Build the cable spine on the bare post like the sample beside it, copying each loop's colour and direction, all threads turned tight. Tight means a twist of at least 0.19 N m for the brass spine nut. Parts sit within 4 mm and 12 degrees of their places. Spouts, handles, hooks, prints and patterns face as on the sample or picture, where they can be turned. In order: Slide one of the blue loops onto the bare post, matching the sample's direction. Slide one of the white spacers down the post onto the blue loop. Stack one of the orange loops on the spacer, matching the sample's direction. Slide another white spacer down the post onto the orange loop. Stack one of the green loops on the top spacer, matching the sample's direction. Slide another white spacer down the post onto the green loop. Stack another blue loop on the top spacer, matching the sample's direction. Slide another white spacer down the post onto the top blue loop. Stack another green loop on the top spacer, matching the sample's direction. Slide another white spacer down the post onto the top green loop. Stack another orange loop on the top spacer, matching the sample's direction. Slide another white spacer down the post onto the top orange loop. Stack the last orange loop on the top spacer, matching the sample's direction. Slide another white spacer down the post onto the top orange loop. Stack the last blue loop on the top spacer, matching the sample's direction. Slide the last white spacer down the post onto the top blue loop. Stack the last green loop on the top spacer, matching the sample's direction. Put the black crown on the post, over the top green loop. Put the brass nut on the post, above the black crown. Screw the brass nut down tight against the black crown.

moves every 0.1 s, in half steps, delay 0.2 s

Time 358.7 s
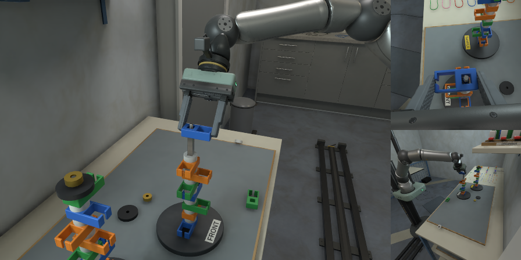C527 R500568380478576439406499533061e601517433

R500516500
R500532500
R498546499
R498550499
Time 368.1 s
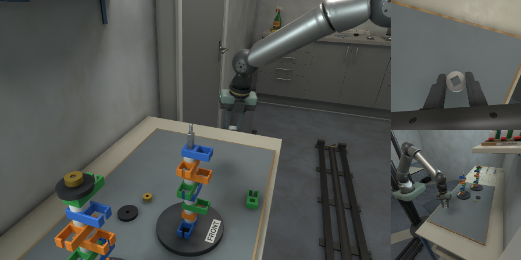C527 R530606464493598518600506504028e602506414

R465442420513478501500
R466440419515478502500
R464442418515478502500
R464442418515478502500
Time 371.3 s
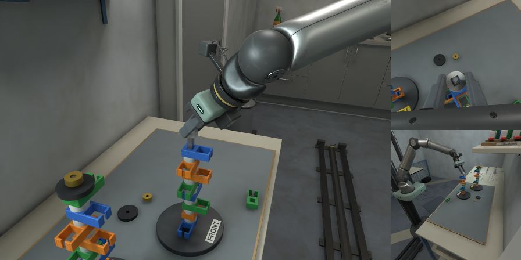C527 R496568383452576543567500574028e610498372

R500510500
R500520500
R500528500
R500528500
R500522500
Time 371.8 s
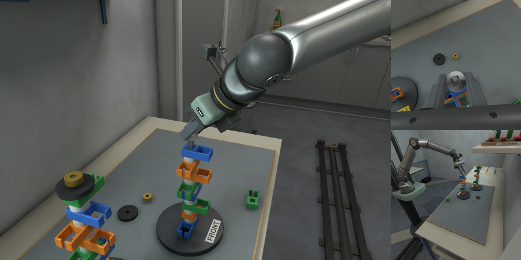C527 R496570383452576543567500574028e610499371

R500514500
hold
hold
R500500500
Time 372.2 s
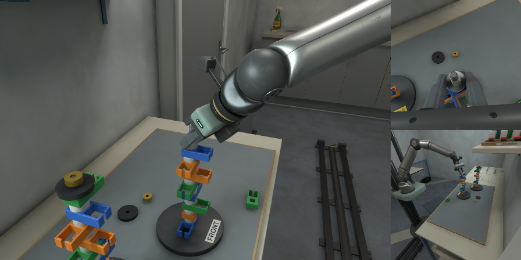C527 R496575383452576543567500574028e608500371

hold
R500500500500500500520
hold
hold
hold
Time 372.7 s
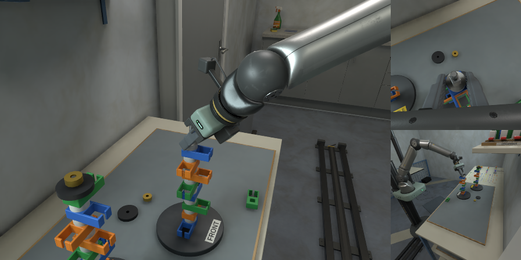C527 R496575383452576543567500574045e608500371

R501498498
R508488493
R517476487
R533474482500494500500
R548482484501484498500
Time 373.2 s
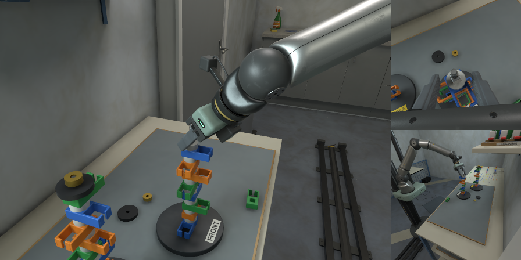C527 R497573382452576543567500574048e609499370

R561498489500474500500
R566516496500468500500
R560526504500466500500
R548530509500466500500
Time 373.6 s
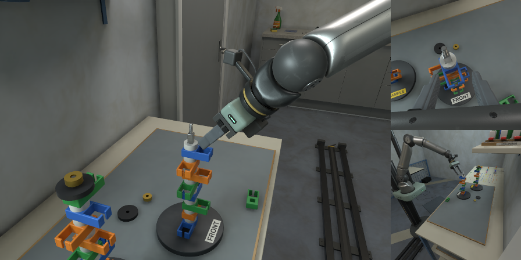C527 R508571379446576536555500583048e620492373

R538534514499464497500
R532534516499464497500
R526534519500464500500
R524532518500464500500
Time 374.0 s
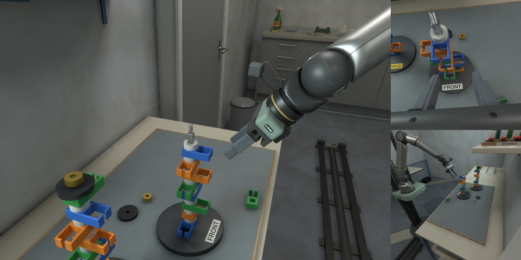C527 R519578382439577520531499595048e630486379

R521532516498466499500
R518528517498470499500
R516526516500472500500
R513524514500474500500
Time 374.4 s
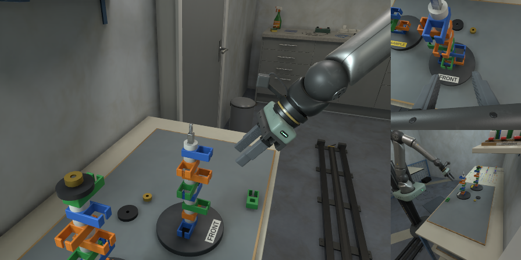C527 R524585385436577503505500600048e633485387

R513522514500478500500
R513522514500476500500
R513524514500474500500
R513524519500472500500e496522589
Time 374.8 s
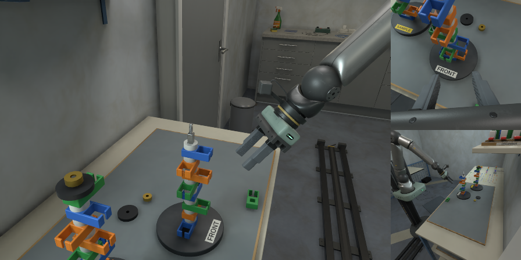C527 R527590388436577491486499599048e632485400

R515528518500470500500
R517532519500466500500
R515534522500462500500
R515532522500462500500
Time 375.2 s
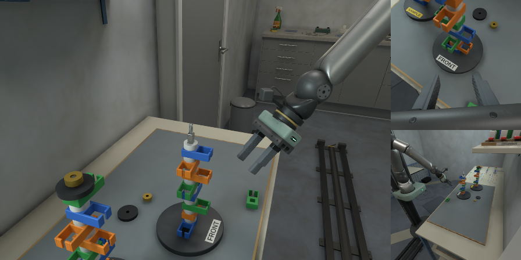C527 R530596392440577478465499594048e631490420

R517532523500462500500
R517532523500464500500
R515534522498464499500
R514534520498464499500
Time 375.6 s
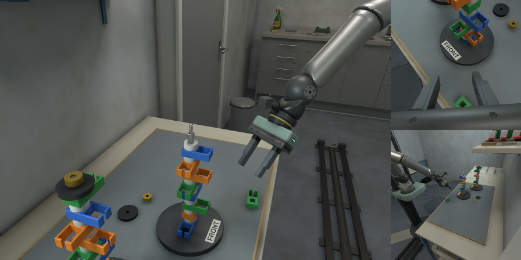C527 R533603397448577462439499580048e632505447

R515534522500464500500
R515534522500462500500
R515534522500462500500
R515534522500464500500
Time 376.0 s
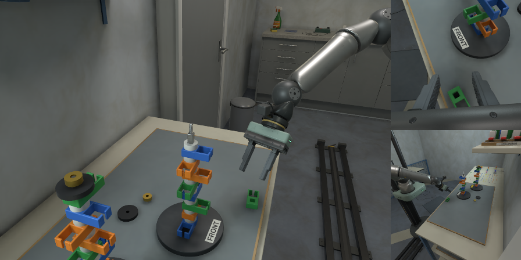C527 R537610402461577449420499560048e633524466

R516536520500466500500
R513538521500466500500
R509536517500472500500
R506534510501482498500
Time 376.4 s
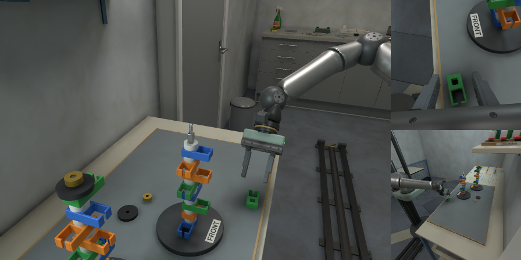C527 R540618407477576440407499536048e633542475

R504524505
R502510501500498500500
hold
hold
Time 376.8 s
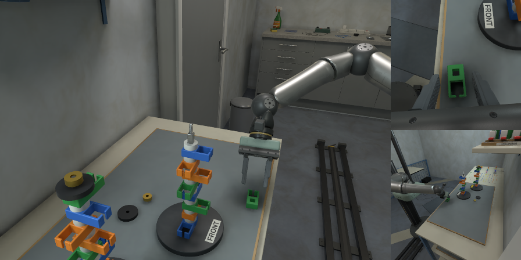C527 R541624409484577438403500524048e631551477

R499502497
R497510489
R495522481
R494538474
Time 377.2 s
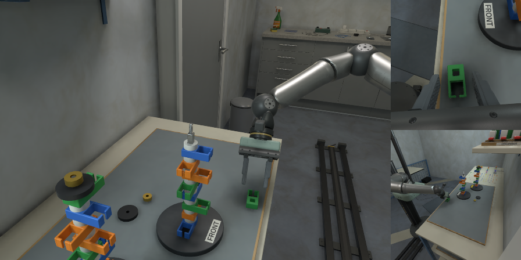C527 R541625408484577438403500524048e630551477

R495546472
R496540482501500498500e481522496
R498526495
R500512500
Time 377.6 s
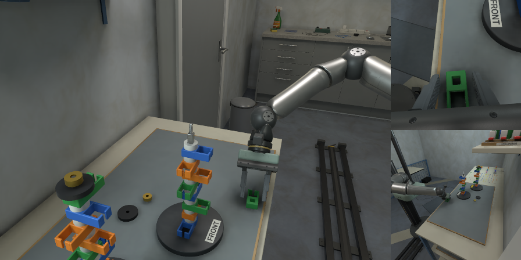C527 R540633403484577438403500524048e626554475

hold
hold
R500500500500500500460
R500500500500500500460
R500500500500500500460
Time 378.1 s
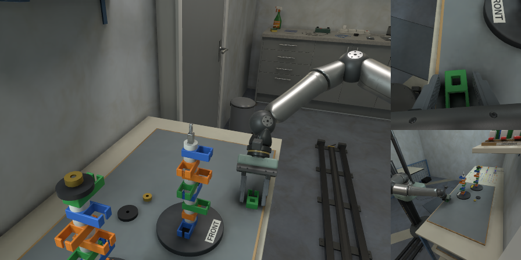C527 R540635403485577438403500524048e625556475

R500500500500500500490
R500498500500500500490
R500486500500500500490
R498468499
R492440498
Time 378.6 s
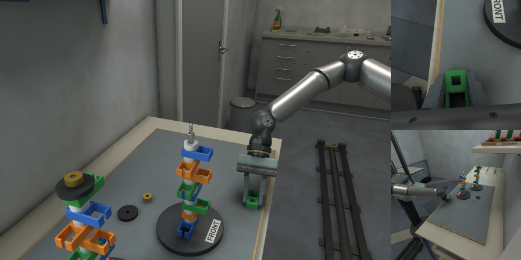C527 R540635403485577438403500524032e625556475

R482418495500502500500
R474406492
R469402490500502500500
R466400488e489464482
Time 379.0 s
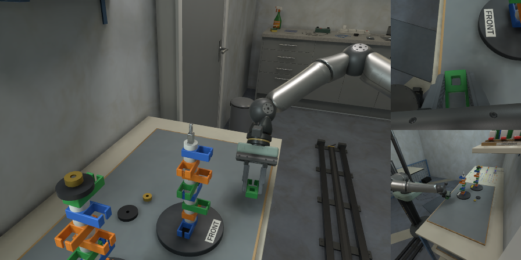C527 R538623402484577438403500525032e625549474

R464400487499502502500e486466480
R461402487499504502500e482462474
R460404485
R459404484500502500500
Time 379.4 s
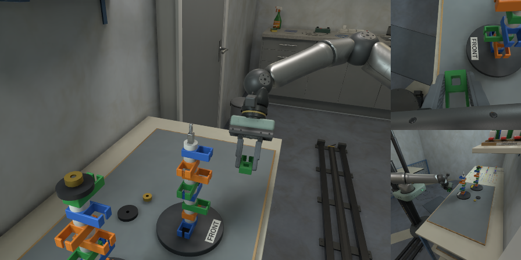C527 R531601400483577439404500526032e623540469

R455406482500504500500
R453408478
R449412476500504500500
R442418469500504500500
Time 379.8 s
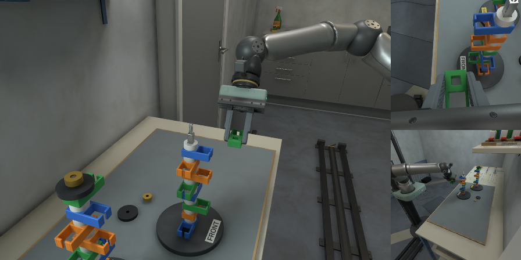C527 R522580396481577439404500529032e618531462

R436428464500504500500
R430450458500504500500
R429472455499504502500e434514442
R445492462
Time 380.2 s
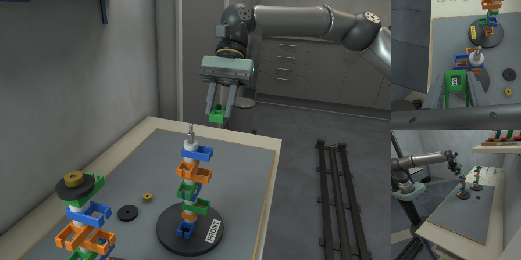C527 R509562389480577440405500531032e607526450

R465506476
R484506488500502500500
hold
hold
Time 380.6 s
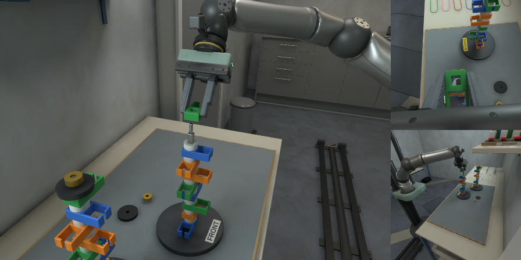C527 R497559381479577440405500533032e596529439

hold
hold
hold
R500510500
R500522500
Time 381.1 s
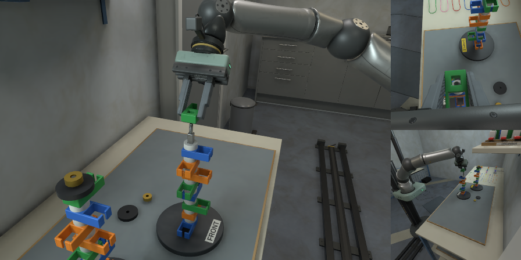C527 R496559381479577440406500533032e595529439

R500528500
R500528500
R500524500
R500518500
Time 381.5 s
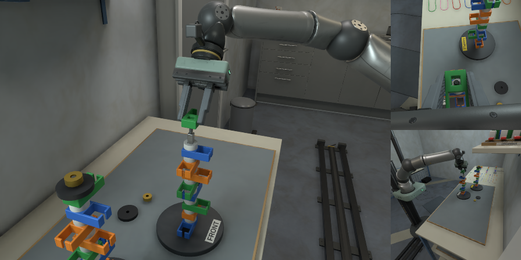C527 R496563381479577440406500533032e596530440

R500514500
R500510500
R500506500
hold
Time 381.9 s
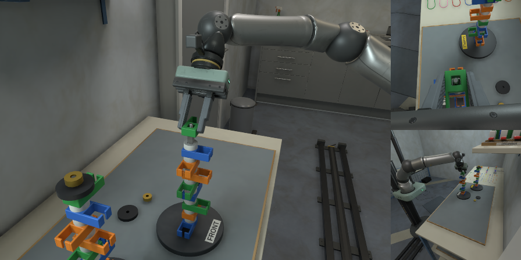C527 R496567381479577440406500533032e596532441

hold
hold
R500510500
R500520500
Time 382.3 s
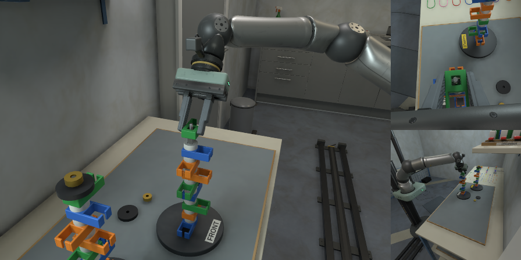C527 R496568381479577440406500533032e596532441

R499520502
R500514500
R502508501
hold
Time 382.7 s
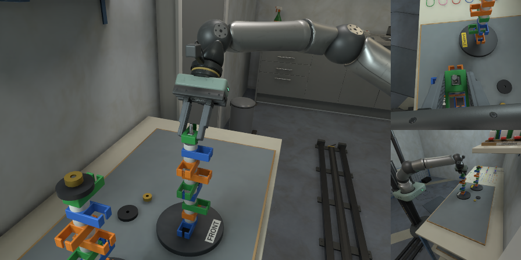C527 R496571381479577440406500533032e595533442

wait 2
R498500499500500500539
hold
R500500500
hold
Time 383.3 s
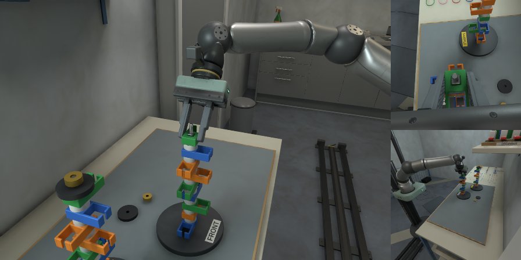C527 R496572381479577440406500533032e595533442

hold
hold
R502498501
R504488509
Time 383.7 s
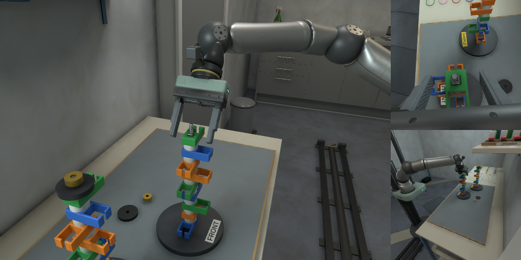C527 R496572381479577440406500533071e596533442

R507478520
R511480538
R515492554e521506528
R517516572498502499500
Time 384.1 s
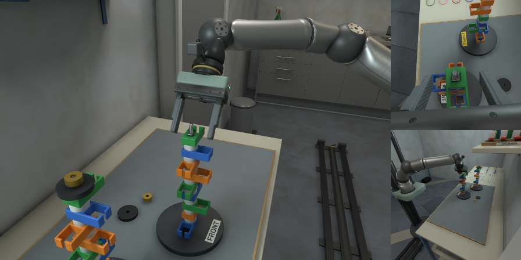C527 R497570383479577440406500533071e597532443

R516542582498504499500
R505560576500508500500
R491572561500514500500
R468580537500522500500
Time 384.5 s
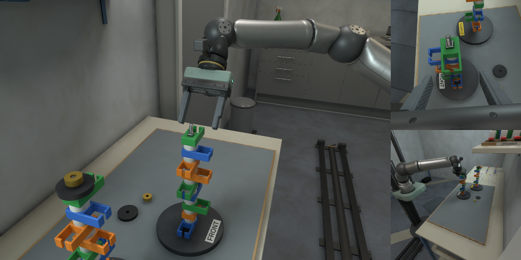C527 R501573398478577440406500535071e602535451

R447582516500530500500
R433580497500534500500
R426576488500536500500e464528475
R424570480502538501500e457526467
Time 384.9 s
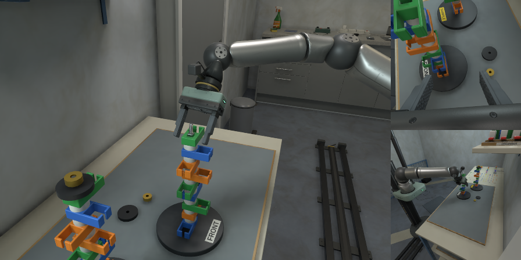C527 R494590407469576444413501549071e602541454

R423566473502538501500e452520455
R421562469502538501500e448516441
R421564469500538500500e446520433
R426562468499536502500
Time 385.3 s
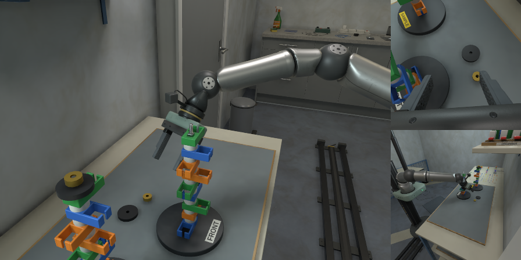C527 R478606403455577454430501571071e592547447

R434558470501532503500
R453548478502522501500
R473534487500512500500
R489516496
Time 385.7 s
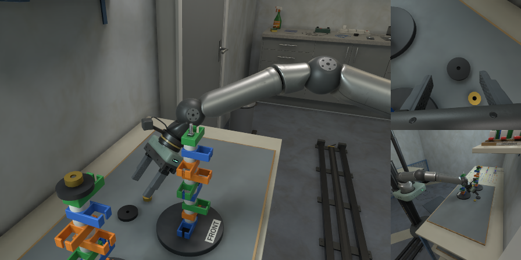C527 R462620397444576468450500587071e581552432

hold
R500500500
hold
R498502499
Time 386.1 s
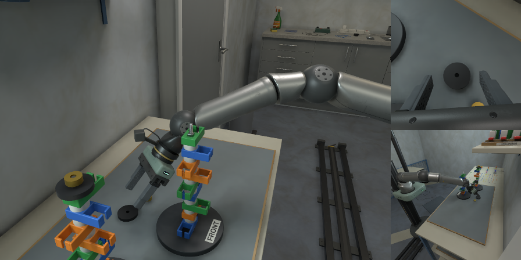C527 R459624395443576471455501589071e578556428

R491510495
R484522491502500501500
R477538487
R476548489
R483540493500502500500
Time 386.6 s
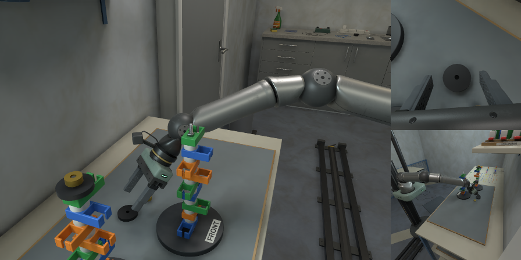C527 R457627394442576471455500589071e577558426

R495524497
R500510500
hold
hold
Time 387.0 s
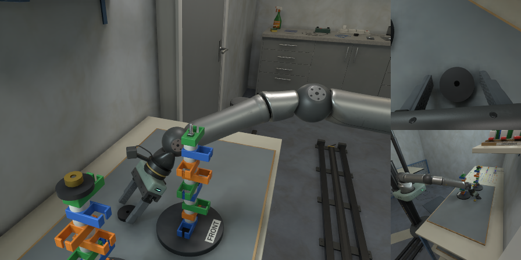C527 R454635392442576472456500590071e574566421

hold
R500500500500500500460
R500500500500500500460
R500500500500500500460
R500500500500500500490
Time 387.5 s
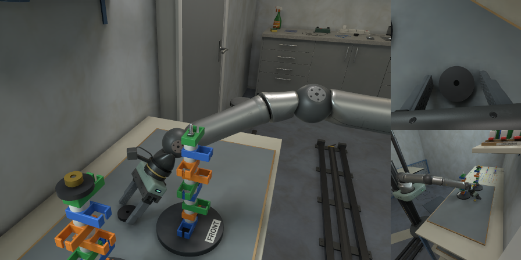C527 R454635392442576472456500590071e574567421

R500492500500500500490
R500478500500500500490
R503454504
R508426507500502500500
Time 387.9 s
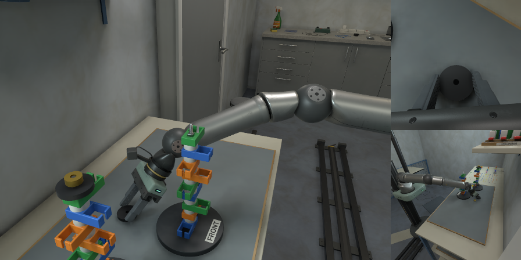C527 R454635392442576472456500590049e574566421

R512406511500506500500
R514398515501508498500
R518398517501510498500
R521396516500510500500e530426512
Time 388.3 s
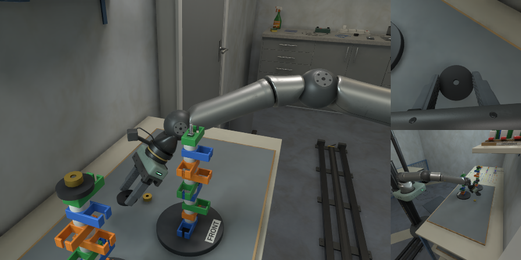C527 R455620394441576473458499591049e577555423

R524396514500514500500e535426508
R528398511498518499500e538420498
R535400504498522499500
R541404500500526500500
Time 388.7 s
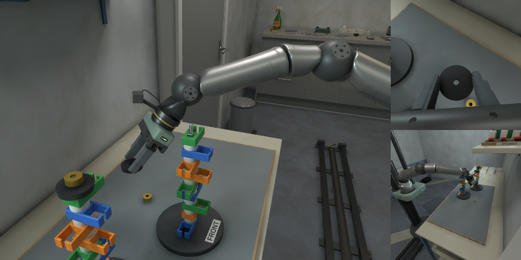C527 R459597398439576479466499594049e583538425

R544410495500530500500
R548420488501534498500
R549436482501536498500
R547450478500538500500
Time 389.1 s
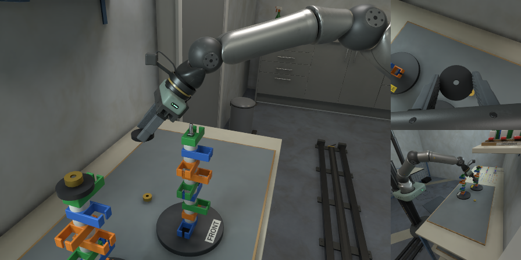C527 R468576398436576490485500599049e594518420

R548460476500538500500
R547468474501538498500
R548474472501538498500
R546482471500536500500
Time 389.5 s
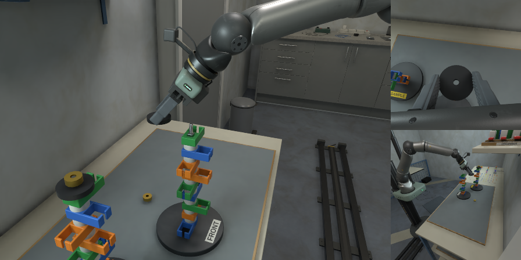C527 R479564393436576509513500599049e604503406

R546488471500536500500e519482458
R543492469500536500500
R535496474500530500500
R524498482500520500500
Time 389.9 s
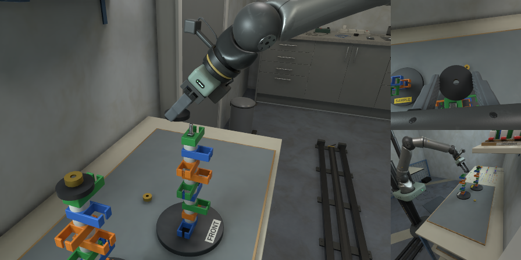C527 R489559387441576526540500592049e610496395

R514500492500512500500
hold
R502500497
hold
